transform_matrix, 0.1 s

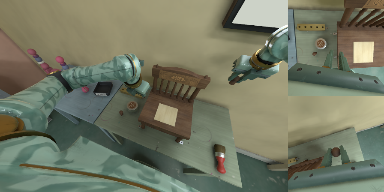R 606 -251 343, 36 -4 -93, -9 -100 1, 24. L 424 153 270, 33 -9 -94, -24 -97 0, 19. Base. Head 21 52. Camera 136 27 649, 58 22 -79, 36 -93 0
right matrix: 0.928 -0.089 0.362 0.606 -0.079 -0.996 -0.044 -0.251 0.365 0.013 -0.931 0.343; gripper: 0.024
left matrix: 0.913 -0.241 0.328 0.424 -0.226 -0.971 -0.085 0.153 0.339 0.004 -0.941 0.270; gripper: 0.019
base: 0.000 0.000 0.000
head: 0.366 0.904

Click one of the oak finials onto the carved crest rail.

right matrix: 0.930 0.015 0.367 0.596 0.018 -1.000 -0.004 -0.214 0.367 0.010 -0.930 0.382; gripper: 0.000
left matrix: 0.913 -0.241 0.329 0.425 -0.225 -0.970 -0.086 0.153 0.339 0.004 -0.941 0.270
